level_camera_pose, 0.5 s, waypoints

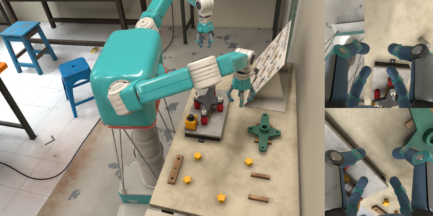R 240 844 971, 0 100 -1, -15 -1 -99, 56, tips 0 -35 123, 34 0 123, 0 35 123, -34 0 123. L 132 772 1366, -1 100 0, 84 1 54, 41, tips 0 27 123, 27 0 123, 0 -27 123, -27 0 123. Base. Camera 983, -8 66 75, 99 13 0
R560711493500600499485499401056t500500500i500500500m500500500r500500500 L533693592499600500584501554041t500500500i500500500m500500500r500500500 B500500500

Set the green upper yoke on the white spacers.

R577722476499600499425499434056i501500500 Lt500500501i501500500
